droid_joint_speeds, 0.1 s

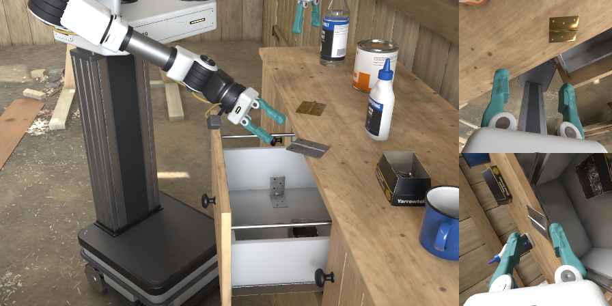R joints 55 87 59 108 0 -34 13, 592 -143 285, 85 22 -48, -46 -12 -88, 40. L joints -5 25 0 100 0 55 5, 484 138 428, 0 0 -100, 0 -100 0, 72. Torso joints 709. Camera 1126 -902 726, -57 67 -48, 76 65 0

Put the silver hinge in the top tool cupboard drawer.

[0.22, 0.73, 0.09, -0.15, -1.03, -0.11, 0.14, 0.44, 0.00, 0.00, 0.00, 0.00, 0.00, 0.01, 0.00, 0.00, -0.002]
